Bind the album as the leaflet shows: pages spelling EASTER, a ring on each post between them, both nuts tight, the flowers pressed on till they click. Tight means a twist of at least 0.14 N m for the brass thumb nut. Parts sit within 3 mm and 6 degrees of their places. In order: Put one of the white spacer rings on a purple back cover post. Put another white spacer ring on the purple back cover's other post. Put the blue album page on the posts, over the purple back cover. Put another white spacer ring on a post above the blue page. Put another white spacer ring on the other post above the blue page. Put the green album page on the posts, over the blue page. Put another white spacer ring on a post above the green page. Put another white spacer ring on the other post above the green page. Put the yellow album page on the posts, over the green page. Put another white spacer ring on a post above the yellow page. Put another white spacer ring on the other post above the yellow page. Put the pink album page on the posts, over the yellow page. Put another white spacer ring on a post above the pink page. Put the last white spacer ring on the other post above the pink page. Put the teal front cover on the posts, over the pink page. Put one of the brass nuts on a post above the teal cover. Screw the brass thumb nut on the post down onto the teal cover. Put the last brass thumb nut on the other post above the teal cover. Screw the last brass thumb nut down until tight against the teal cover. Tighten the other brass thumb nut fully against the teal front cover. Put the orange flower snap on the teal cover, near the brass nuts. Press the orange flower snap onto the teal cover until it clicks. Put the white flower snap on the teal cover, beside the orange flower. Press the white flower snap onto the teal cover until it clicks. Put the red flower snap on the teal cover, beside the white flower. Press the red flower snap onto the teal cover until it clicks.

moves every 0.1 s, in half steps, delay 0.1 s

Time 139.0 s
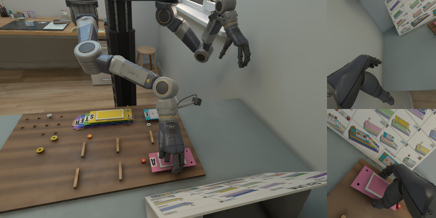C538 R522621334500600500523500403070t515504624i524589626m506589625r490540566l479539559e444563395 L587571435503600497444504583096t515512623i521394624m504394625r487393622l472396602e571586499

Ri500498500m500497500l500500497
Rr500500497
Rt499504500r500501498l500501498
hold
hold
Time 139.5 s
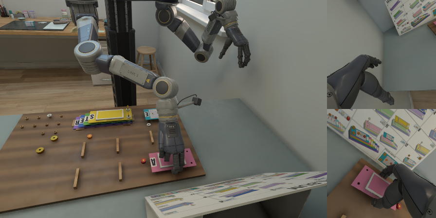C538 R522621334500600500523500403069t515505624i523589625m506589625r490540562l479539556e444563395 L587571435503600497444504583096t515512623i521394624m504394625r487393622l472396602e571586499

R498492500
R498484500
R497468503
R493456506
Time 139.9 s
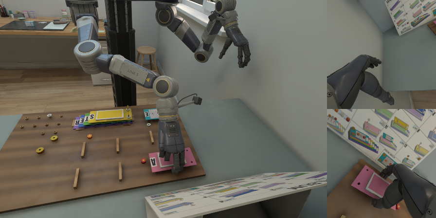C538 R522619334500600500523500403069t515505624i523589625m506589625r490541561l478540555e444562394 L587571435503600497444504583096t515512623i521394624m504394625r487393622l472396602e571586499

R479448515e470478484
R459448527
R435464542
R419482554500500500500
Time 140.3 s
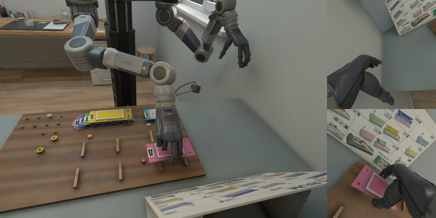C538 R518609337500600500523500403069t515505624i523589625m506589625r490541561l478540555e437559391 L587571435503600497444504583096t515512623i521394624m504394625r487393622l472396602e571586499

R412494559e402516492
R411498562
R411502564
R413502563e415520514
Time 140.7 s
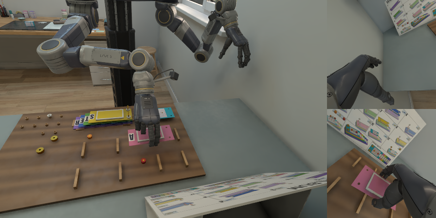C538 R500606349501600499523499403069t515505624i523589625m506589625r490541561l478540555e416562389 L587571435503600497444504583096t515512623i521394624m504394625r487393622l472396602e571586499

R413500561e416512518
R411500562
R411502562
R413502561e422516537
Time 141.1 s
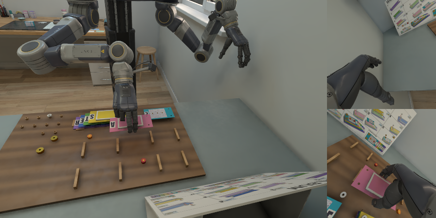C538 R482606363501600499523499403069t515505624i523589625m506589625r490541561l478540555e396566394 L587571435503600497444504583096t515512623i521394624m504394625r487393622l472396602e571585499

R418500558e426508538
R426500555e433506541
R438500546e445504538
R450502535
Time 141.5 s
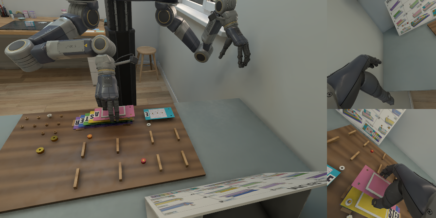C538 R464606375501600499523499403069t515505624i523589625m506589625r490541561l478540555e379569403 L587571435503600497444504583096t515512623i521394624m504394625r487393622l472396602e571586499

R465502526
R477500517500502502500
hold
hold
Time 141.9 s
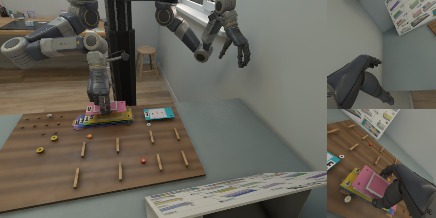C538 R456607381500600499522499403069t515505624i523589625m506589625r490541561l478540555e372570409 L587571435503600497444504583096t515512623i521394624m504394625r487393622l472396602e571586499

hold
R498498502t501505500i501498500r500500499
R500498502
R513502505498498502500
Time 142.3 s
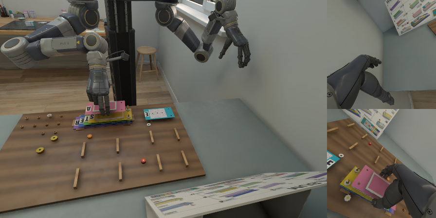C538 R456607381500600500522500403069t515505624i524589625m506589625r490541561l478540555e372570409 L587571435503600497444504583096t515512623i521394624m504394625r487393622l472396602e571586499

R528506508497498505500
R528508508
R522510506
R511510504
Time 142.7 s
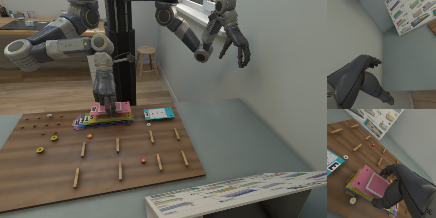C538 R461608382497600498523499403069t515505624i524589625m506589625r490541561l478540555e377571405 L587571435503600497444504583096t515512623i521394624m504394625r487393622l472396602e571586499

R501508504
R498506502
R498506500e498496498
hold
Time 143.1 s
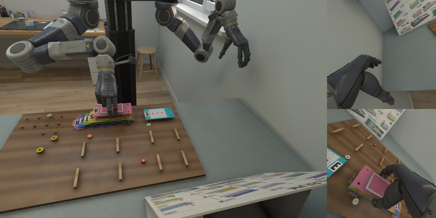C538 R462610382498600498523499403069t515505624i524589625m506589625r490541561l478540555e379572405 L587571435503600497444504583096t515512623i521394624m504394625r487393622l472396602e571586499

R500500498
R500500500
R500500502
R499500504
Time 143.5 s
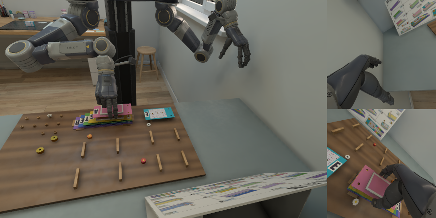C538 R462611382497600498523499403069t515505624i524589625m506589625r490541561l478540555e379571404 L587571435503600497444504583096t515512623i521394624m504394625r487393622l472396602e571586499

R499500506
R497500505
hold
R498502500
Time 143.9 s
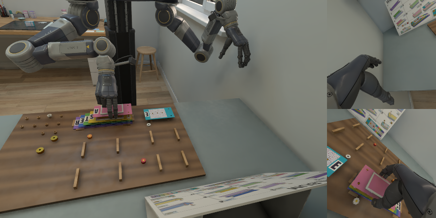C538 R462611383497600498523499403069t515505624i524589625m506589625r490541561l478540555e379571405 L587571435503600497444504583096t515512623i521394624m504394625r487393622l472396602e571586499

R500502500
hold
hold
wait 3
R498504500
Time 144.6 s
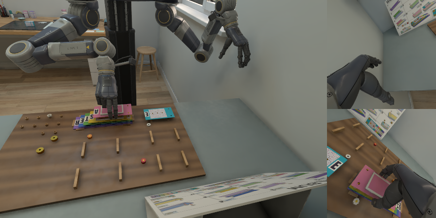C538 R462611383497600498523499403069t515505624i524589625m506589625r490541561l478540555e379572405 L587571435503600497444504583096t515512623i521394624m504394625r487393622l472396602e571586499

R498506500
R498508500
R500506500
R500504500
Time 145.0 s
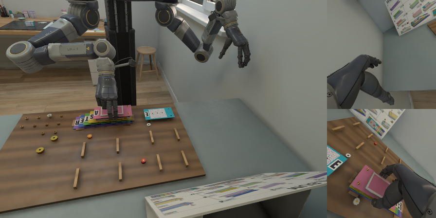C538 R462613382497600498523499403069t515505624i524589625m506589625r490541561l478540555e378572405 L587571435503600497444504583096t515512623i521394624m504394625r487393622l472396602e571586499

hold
R498500500
R500500502
R501502504
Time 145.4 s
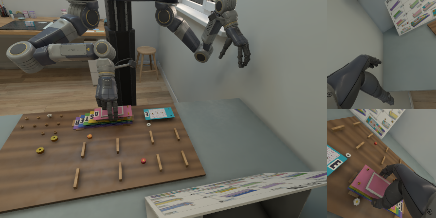C538 R462613382497600498523499403069t515505624i524589625m506589625r490541561l478540555e378573405 L587571435503600497444504583096t515512623i521394624m504394625r487393622l472396602e571586499

R499502504i499498500
R497500503
hold
R498500500
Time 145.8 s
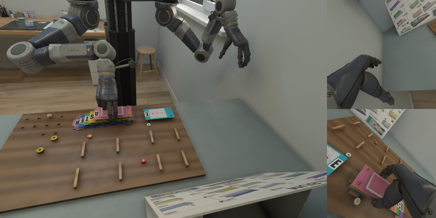C538 R462614382498600498523499403069t515505624i524589625m506589625r490541561l478540555e378573405 L587571435503600497444504583096t515512623i521394624m504394625r487393622l472396602e571586499

R500502500
R500506500
R500508502t500503500
R498506502t500501500i500499500m500499500
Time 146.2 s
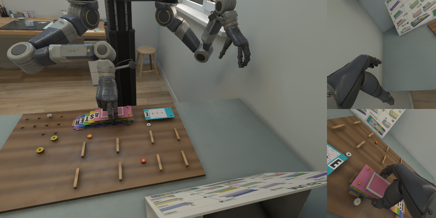C538 R462615382497600498523499403069t515505624i524589625m506589625r490541561l478540555e378573406 L587571435503600497444504583096t515512623i521394624m504394625r487393622l472396602e571586499

Rt500499500i500501500m500501500
Rt500498500i500503500m500503500
Rt500497500i500504500m500504500
Rt500496500i500505500m500505500
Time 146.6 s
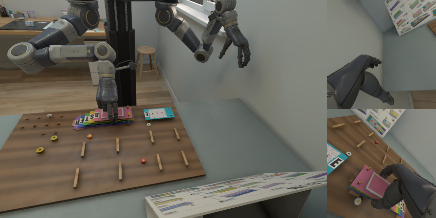C538 R462616382497600498523499403073t515503624i524591625m506591625r490541561l478540555e378574406 L587571435503600497444504583096t515512623i521394624m504394625r487393622l472396602e571586499

Rt500495500i500504500m500504500r500500502l500500502
Rr500500503
hold
Rr500500502l500500502
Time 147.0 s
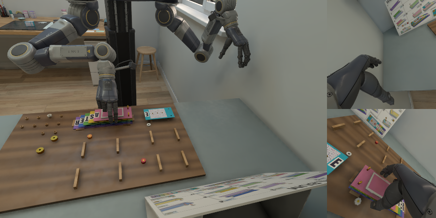C538 R462616382497600498523499403082t515498624i524595625m506595625r490541563l478540557e378574406 L587571435503600497444504583096t515512623i521394624m504394625r487393622l472396602e571586499

Rr500500502
Rt500501500r500500502
hold
Rl501499501
hold
R498498500
R498490500
R498482502
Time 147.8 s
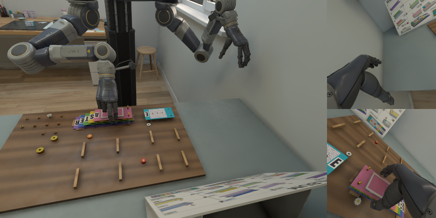C538 R462615382497600498523499403082t515499624i524595625m506595625r490541566l479539560e378574406 L587571435503600497444504583096t515512623i521394624m504394625r487393622l472396602e571586499

R500474502
R500468502e506482489
R498470500
R498478500
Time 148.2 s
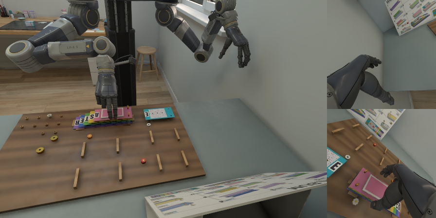C538 R462609382498600498523499403082t515499624i524595625m506595625r490541566l479539560e379571404 L587571435503600497444504583096t515512623i521394624m504394625r487393622l472396602e571585499

hold
R500496502
hold
hold
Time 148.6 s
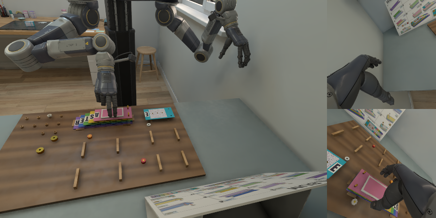C538 R462607382497600498523499403082t515499624i524595625m506595625r490541566l479539560e379570404 L587571435503600497444504583096t515512623i521394624m504394625r487393622l472396602e570586499

hold
Rt500499500m500499500
Rt500497500i498503500m499486498
Rt500494500i495507500m498461481
Rt500491500i493509499m499454463
Rt500492499i494506498m501468457
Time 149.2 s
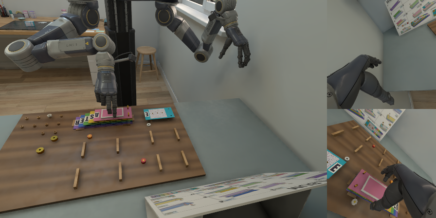C538 R462608382497600498523499403075t515494624i520601625m504566615r490541566l479539560e379570404 L587571435503600497444504583096t515512623i521394624m504394625r487393622l472396602e570585499

Rm501486472
Ri498502499
Rm501498493
hold
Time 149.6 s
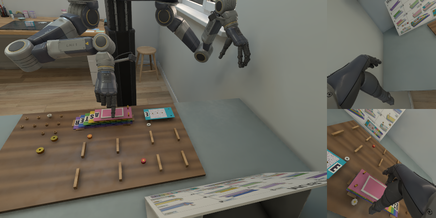C538 R462608382497600498523499403071t515487623i515602625m506544579r490541566l479539560e379570404 L587571435503600497444504583096t515512623i521394624m504394625r487393622l472396602e570585499

R494500501500502500500t500508502i500491501
R486500501500506500500t500512502i500488501m500500499
R476500501502512498500t500513501i500489500
R463500500501518496500t500510498
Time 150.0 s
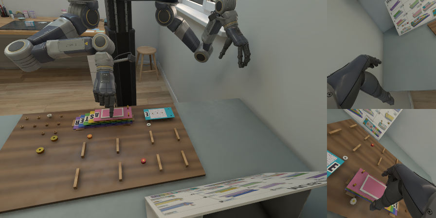C538 R460608382498600499520499402056t515497625i515592627m506543574r490541566l479539560e378570404 L587571435503600497444504583096t515512623i521394624m504394625r487393622l472396602e570585499

R451500498499524496500t500509493i500493489
R440500498500530498500t500511486i501489482e467506527
R434500500501532496500t501511485i501490484e464504534
R434502500501534496500t501512488i501491491e463508538
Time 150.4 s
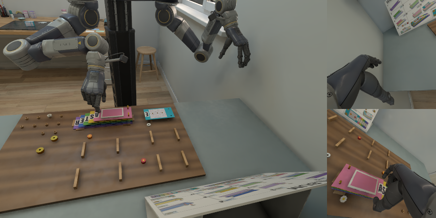C538 R449608382500600499501499400035t516511615i516579612m506543574r490541566l479539560e372572410 L587571435503600497444504583096t515512623i521394624m504394625r487393622l472396602e570586499

R434502500499534496500t501513494i501490498e468512542
R434500498499534496500t500508498i500495500e468508542
R434500500499534496500t500503499i500495500
R434502500499532496500i500497500
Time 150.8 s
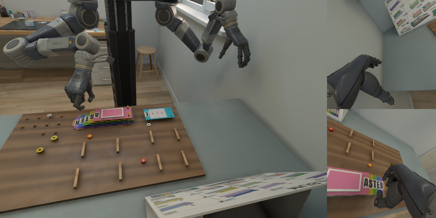C538 R435608381504600498475499403018t517524607i517571608m506543574r490541566l479539560e364574420 L587571435503600497444504583096t515512623i521394624m504394625r487393622l472396602e571585499

R434502498499532496500
R434502500497534497500t500502500i500498500
R434500500497534497500t500501500i500499500e480504541
R434500500497534497500t500502500i500497499m500500498r500500499l500500499e480500541
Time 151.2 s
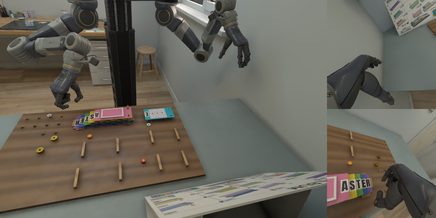C538 R420609381507600496451500413016t516524606i517567608m506543574r490541566l479539560e359577431 L587571435503600497444504583096t515512623i521394624m504394625r487393622l472396602e571585499

R434502500497534497500t501502500i500499500m500501500r500500501l501500500e484502540
R436502499497532497500i500498500m500500499r500499500l500500499
R436506499497532497500i500501500m500500501r500500501l500500501
R436512499497534497500i500501500
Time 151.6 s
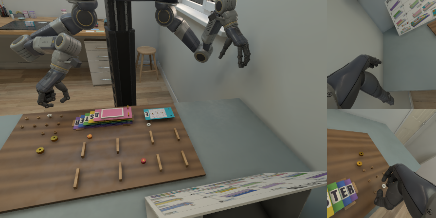C538 R406609380508599492431500428014t517526606i517566608m506544573r490540566l479539559e355577441 L587571435503600497444504583096t515512623i521394624m504394625r487393622l472396602e571586499

R445522501498528498500
R459530500498518500500
R476532501498510500500e499504523
R490528502
